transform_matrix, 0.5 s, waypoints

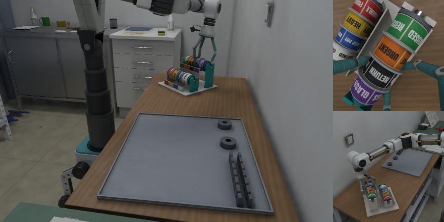R 573 89 114, -14 -11 -98, 63 76 -17, 56, tips 0 -45 198, 21 17 198, -29 14 198. Base. Camera 600 -1288 466, -14 90 -42, 99 16 1
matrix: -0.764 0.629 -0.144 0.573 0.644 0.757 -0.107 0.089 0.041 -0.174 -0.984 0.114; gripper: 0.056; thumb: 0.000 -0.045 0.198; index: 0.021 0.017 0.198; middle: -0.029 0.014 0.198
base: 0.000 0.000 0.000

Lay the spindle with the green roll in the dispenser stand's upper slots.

matrix: -0.761 0.633 -0.143 0.572 0.648 0.754 -0.107 0.089 0.040 -0.174 -0.984 0.114; gripper: 0.065; thumb: 0.000 -0.051 0.198; index: 0.027 0.019 0.198; middle: -0.034 0.017 0.198
